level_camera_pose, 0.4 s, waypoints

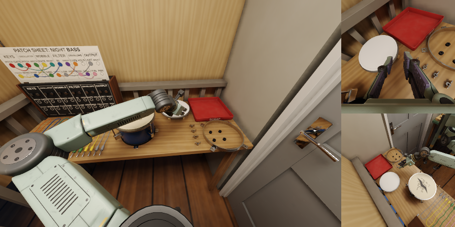R 59 391 518, 39 65 65, 75 19 -63, 28. Head -16 39. Camera 533, 0 63 78, 100 0 0
R515598379539565565575519437028 E500500

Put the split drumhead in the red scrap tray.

R486584361556547568570516431028
